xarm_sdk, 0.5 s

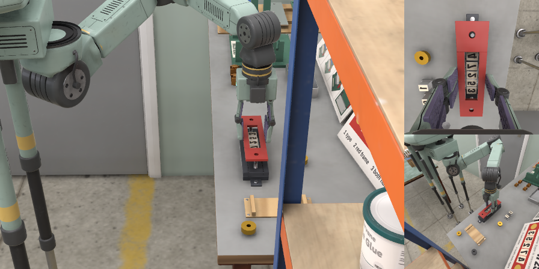R 655 -71 850, 0 0 -100, -100 9 0, 47. Camera 421 -1228 1601, 8 84 -54, 99 -10 -1
arm.set_servo_cartesian([654.8, -71.4, 850.0, -180.0, 0.1, -95.4])
arm.set_gripper_position(334)

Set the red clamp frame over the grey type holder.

arm.set_servo_cartesian([654.8, -72.1, 843.5, -179.9, 0.0, -95.1])
arm.set_gripper_position(266)
